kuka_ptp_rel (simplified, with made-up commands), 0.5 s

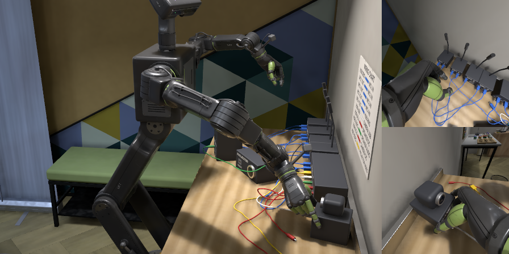R joints 84 35 -126 90 -148 79 4, 577 -307 61, 65 1 -76, 3 -100 1, 65, tips 15 -5 125, 10 107 122, 7 45 63, -10 43 56, -22 42 50. L joints 88 96 -78 126 -107 70 -81, 414 389 294, 29 -47 -83, -60 -77 22, 13, tips 15 -27 124, 15 -67 125, 7 -43 74, -10 -40 66, -21 -39 60. Torso joints 464. Base. Camera 455 -1557 794, -21 91 -35, 98 22 0

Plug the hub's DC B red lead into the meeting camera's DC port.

R: GRIP(50.5)
L: PTP_REL {A1 0.00, A2 -0.05, A3 0.01, A4 -0.01, A5 -0.02, A6 0.04, A7 0.03}
L: GRIP(13.0)
SET_base({forward 0.1, left 0.1, turn_left 0.05})
